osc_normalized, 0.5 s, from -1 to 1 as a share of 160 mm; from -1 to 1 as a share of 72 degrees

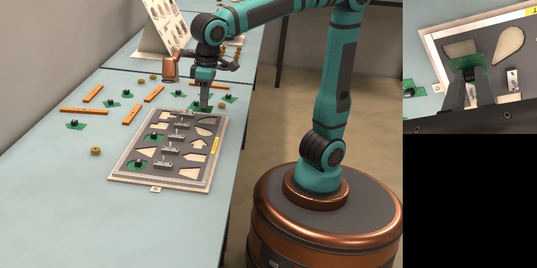R 514 324 77, 0 0 -100, 10 99 0, 15. Camera 462 1683 647, 4 -90 -44, -100 -7 6

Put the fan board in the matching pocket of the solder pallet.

[-0.025, -0.020, -0.063, 0.000, 0.000, 0.005, 1.00]
